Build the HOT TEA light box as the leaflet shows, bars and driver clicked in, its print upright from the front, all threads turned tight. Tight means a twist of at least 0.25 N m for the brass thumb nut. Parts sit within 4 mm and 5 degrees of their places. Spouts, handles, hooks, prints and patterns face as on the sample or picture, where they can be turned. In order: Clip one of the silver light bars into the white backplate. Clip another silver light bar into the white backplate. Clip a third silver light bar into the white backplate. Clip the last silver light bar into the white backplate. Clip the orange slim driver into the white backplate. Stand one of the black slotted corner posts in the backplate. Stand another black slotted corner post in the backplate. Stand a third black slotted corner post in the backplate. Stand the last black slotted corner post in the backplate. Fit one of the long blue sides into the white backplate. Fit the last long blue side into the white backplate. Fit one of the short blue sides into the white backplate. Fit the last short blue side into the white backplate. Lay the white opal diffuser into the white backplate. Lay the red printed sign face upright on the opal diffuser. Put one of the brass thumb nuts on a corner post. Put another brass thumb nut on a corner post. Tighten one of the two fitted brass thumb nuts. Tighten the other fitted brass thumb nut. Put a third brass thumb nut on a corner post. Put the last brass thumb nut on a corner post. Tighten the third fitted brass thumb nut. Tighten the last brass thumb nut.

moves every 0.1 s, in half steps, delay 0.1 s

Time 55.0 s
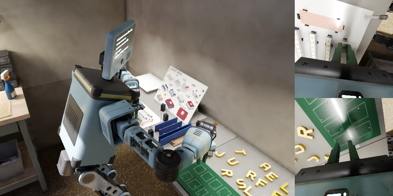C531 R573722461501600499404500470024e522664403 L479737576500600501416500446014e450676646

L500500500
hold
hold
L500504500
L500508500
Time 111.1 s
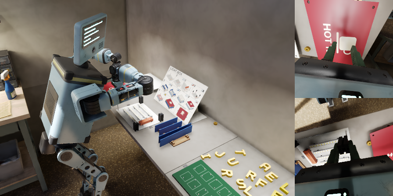C531 R445711612500600499448500585026e499657555 L437713678500600500416500446041e364662702

R498512504
R500506500
hold
hold
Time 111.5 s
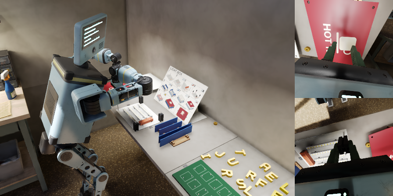C531 R444713613499600499447500585026e497659557 L437713678500600500416500446041e364662702

R500502500
R500506500502500500500
R500510498
R498512498
R498512500
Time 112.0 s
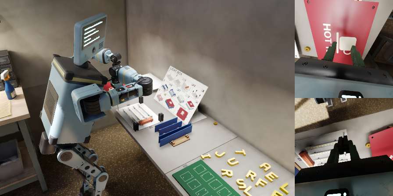C531 R444714613499600500447499585026e498659557 L437713678500600500416500446041e364662702

R500510500
R500508500
R500506500
hold
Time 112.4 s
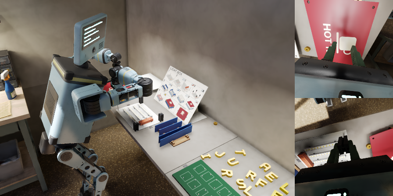C531 R444717613499600500447499585026e498661557 L437713678500600500416500446041e364662702

hold
hold
R500508500
R500518500
R500534500500500502500
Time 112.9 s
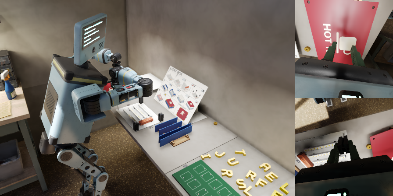C531 R444718613499600500447499585026e498661557 L437713678500600500416500446041e364662702

R500546500
R500550500
R500550500
R500542500
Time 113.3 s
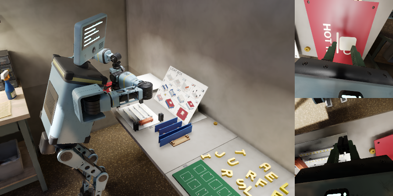C531 R444728613498600500447499585026e498667557 L437713678500600500416500446041e364662702

R500534500
R500522500
R500512500500500500515
R500504500
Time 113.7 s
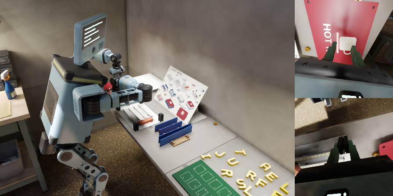C531 R444734613499600500447499585026e497671557 L437713678500600500416500446041e364662702

hold
hold
R500500500
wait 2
R500490500
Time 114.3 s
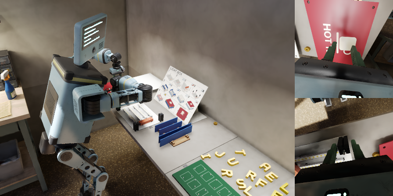C531 R444734613499600500447499585041e497672557 L437713678500600500416500446041e364662702

R500476498
R507458495e507468493
R515446488
R533442476
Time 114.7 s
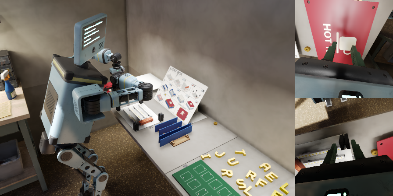C531 R445728612499600500447499585041e498668556 L437713678500600500416500446041e364662702

R550446463
R568454451
R579468443
R585476439
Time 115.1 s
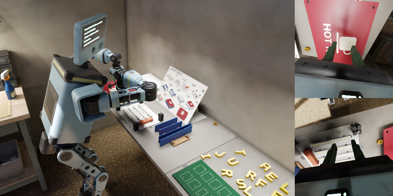C531 R457717604499600501447499585041e504662545 L437713678500600500416500446041e364662702

R586478437e525484400
R586480437
R585482439500500498479
R586486437
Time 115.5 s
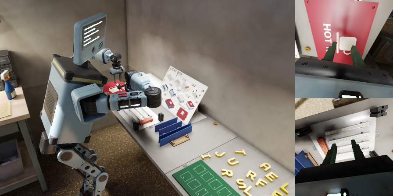C531 R475713590499600501447499585040e510659523 L437713678500600500416500446041e364661702

R586488437
R588492437498500500500
R588496437
R585498439e488500426
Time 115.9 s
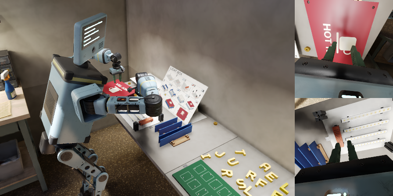C531 R494710577499600501447499585020e510660503 L437713678500600500416500446041e364661702

R586500437e486498432
R586502437e483500436
R586506437
R587510439
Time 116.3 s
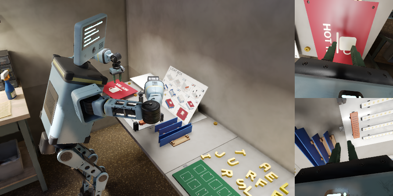C531 R512710563499600501447499585020e507660488 L437713678501600500416500446041e364662702

R585514439
R585514439
R585518439
R583522441e490502479
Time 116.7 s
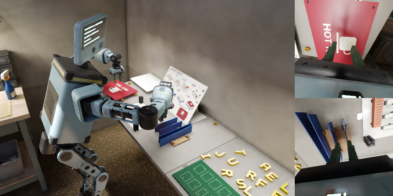C531 R531713550499600500447499585020e503662479 L437713678500600500416500446041e364662702

R577526444
R561526457
R546528467
R526522481
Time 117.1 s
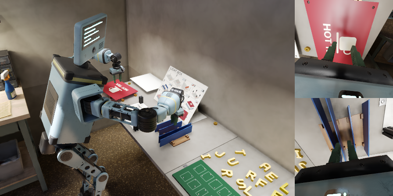C531 R546719539499600500447499585020e502663475 L437713678500600500416500446041e364662702

R511516491
hold
R500502500
hold
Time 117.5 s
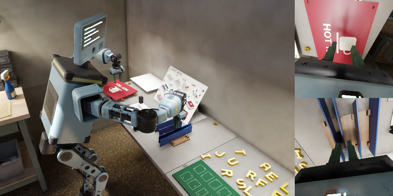C531 R548722537500600500447500585020e502665475 L437713678500600500416500446041e364662702

hold
R500506500
R502514500
R502526500
R500534502
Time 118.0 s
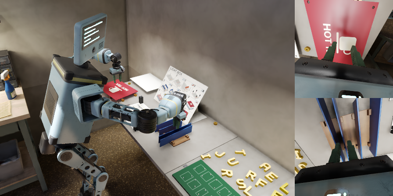C531 R548724537500600500447500585020e502665475 L437713678500600500416500446041e364662702

R500538500
R500536500500498498500
R500528500
R500518500500500500500
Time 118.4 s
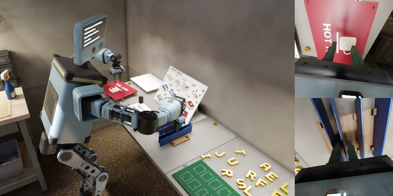C531 R548732537500600500446500584020e502668476 L437713678500600500416500446041e364662702

hold
hold
R500500500500500500480
hold
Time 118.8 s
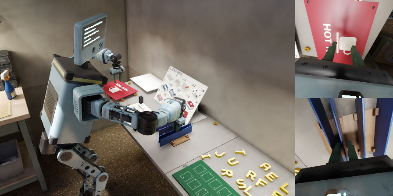C531 R548733537500600500447500584020e502668476 L437713678500600500416500446041e364662702

hold
hold
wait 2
R500490500
R500476502
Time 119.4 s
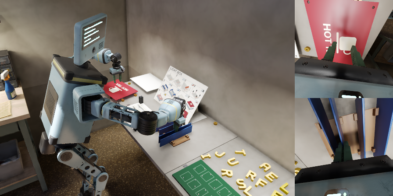C531 R548733537500600500447500584003e502669476 L437713678500600500416500446041e364662702

R497456508500496500500
R492440515500490500500e502474502
R483430528500482500500
R475430539500476500500
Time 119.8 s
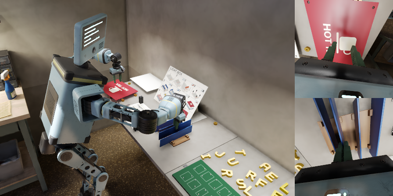C531 R548725539500600500444500583003e502665476 L437713678500600500416500446041e364662702

R470438551500470500500
R467446559500464500500
R467454561500462500500
R467458561500462500500
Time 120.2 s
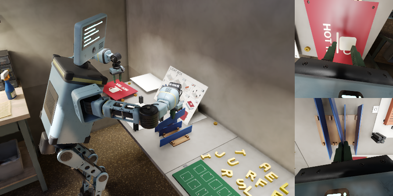C531 R542711549500600500427500569003e504661481 L437713678500600500416500446041e364662702

R465464560500462500500e513480544
R465468560500464500500e511480544
R465474562500462500500e511486546
R465480562500462502500e510490550
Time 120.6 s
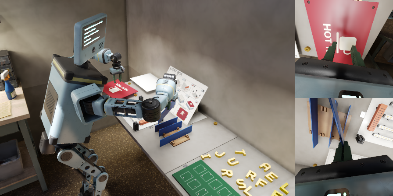C531 R534703562501600500411501546003e507657490 L437713678500600500416500446041e364661702

R467486561500462502500e509492547
R467488561502464500500e507490547
R465496560500464500500
R465498560500462500500
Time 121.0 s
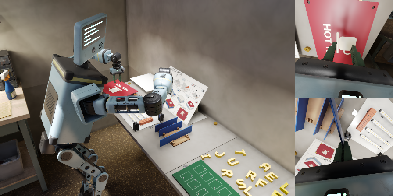C531 R527700575500600500402500519003e509655501 L437713678500600500416500446041e364662702

R465508560500462500500
R467512561500464500500
R467516563500464500500
R467520561502462500500
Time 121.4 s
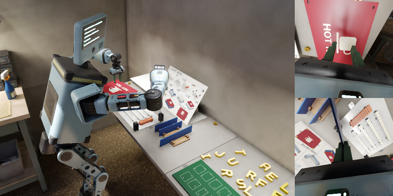C531 R519701588500600500400500491003e510656512 L437713678500600500416500446041e364661702

R465526560502462500500
R465530558500464500500e494508556
R467536557500466500500e492508551
R472540551500468500500
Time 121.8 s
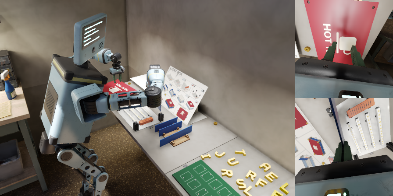C531 R512706601500600500407500464003e509658524 L437713678500600500416500446041e364661702

R480540538500476500500
R485534526502484498500
R493526511
R498516504500498500500
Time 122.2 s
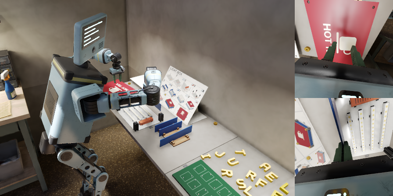C531 R507714610500600500415500448003e508662533 L437713678500600500416500446041e364661702

R500506500
R500502500
hold
hold
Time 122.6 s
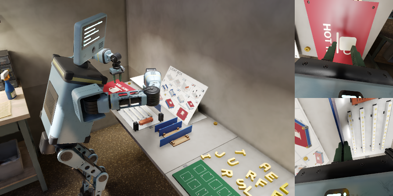C531 R507717611500600500415500447003e508663533 L437713678500600500416500446041e364661702

R500502500
R500504500
R500510500
R498512500
R498514500
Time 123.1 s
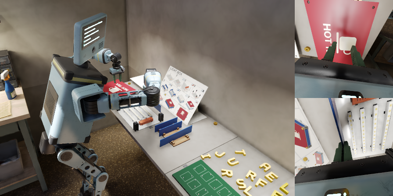C531 R507718611500600500415500447003e508664533 L437713678500600500416500446041e364661702

R500512500
R502508500
R500504500
R500502500
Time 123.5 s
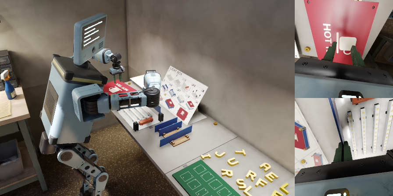C531 R507720611500600500415500447003e508665533 L437713678500600500416500446041e364661702

hold
hold
R500506500
R500514500
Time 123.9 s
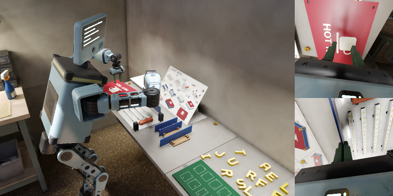C531 R507721611500600500415500447003e508665533 L437713678500600500416500446041e364661702

R500526500
R500536500
R498540500
R500538500
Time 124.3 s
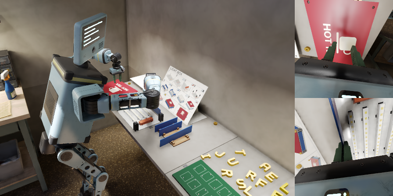C531 R507727611500600500415500447003e508668533 L437713678500600500416500446041e364661702

R500532500
R500524500
R500514500e500500500
R500510500500500500515
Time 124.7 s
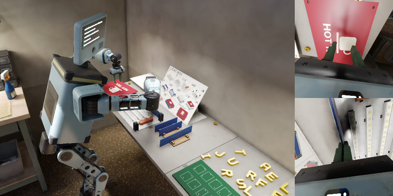C531 R507733611500600500415500447003e507672533 L437713678500600500416500446041e364661702

hold
hold
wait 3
R500488500
R500474498
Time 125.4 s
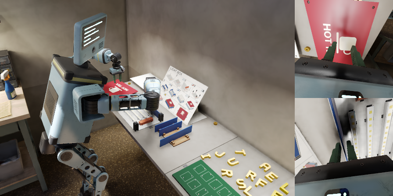C531 R507734611500600500415500447018e507671534 L437713678500600500416500446041e364661702

R503458492500504500500
R508450483500508500500
R516452470500516500500
R526464453500526500500
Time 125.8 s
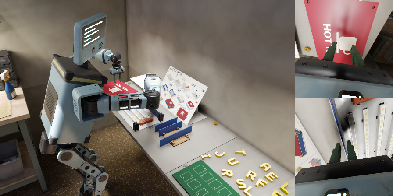C531 R508726609500600500414500449018e508668531 L437713678500600500416500446041e364661702

R533478439500534500500
R536490432500536500500e509490435
R536498430500538500500e506492432
R538498428500540500503e503496434
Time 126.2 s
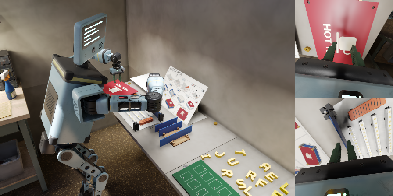C531 R514721597500600500405500470018e510665519 L437713678500600500416500446041e364662702

R538496430500540500500e500498434
R536498428500540502500e497498435
R538496428500538500500
R538498428498538500500
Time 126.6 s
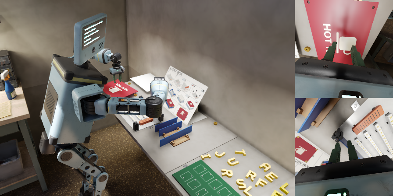C531 R522720582500600501400500499021e510664505 L437713678500600500416500446041e364661702

R538496428498538500500
R538496428500540500500
R536498428500540500500
R536498430500538500500
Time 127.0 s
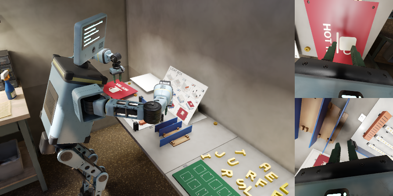C531 R530720566500600500404500528021e508665492 L437713678500600500416500446041e364662702

R538496428500538500500e484494450
R538496430500538500500e483492454
R538496428500540500500e481494454
R536498428500540500500
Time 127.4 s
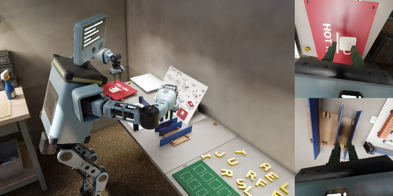C531 R538719551500600500416500554021e504664481 L437713678500600500416500446041e364662702

R536500432500538500500
R536502436500536500500
R530508445500530500500
R521512458500522500500
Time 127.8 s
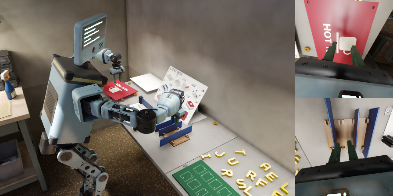C531 R546719536500600500435500576021e500664473 L437713678500600500416500446041e364662702

R513514477498512500500
R505512489498506500500
R502508498
hold
